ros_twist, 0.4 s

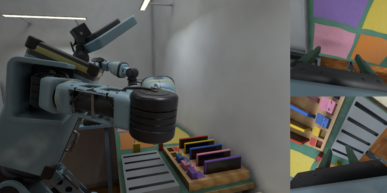R 410 -166 913, 1 1 -100, -77 -64 -1, 43. L 387 373 984, 0 0 -100, 0 -100 0, 110. Base. Camera 242 -774 1176, 20 97 -13, 98 -20 -3

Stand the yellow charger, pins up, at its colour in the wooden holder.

right_twist: {linear: {x: -0.057, y: 0.111, z: -0.004}, angular: {x: 0.01, y: 0.02, z: -0.65}}
right_gripper: {position: 0.046}
left_twist: {linear: {x: 0.000, y: 0.000, z: 0.000}, angular: {x: 0.00, y: 0.00, z: 0.00}}
left_gripper: {position: 0.110}
cmd_vel: {linear: {x: 0.000, y: 0.000}, angular: {z: 0.000}}
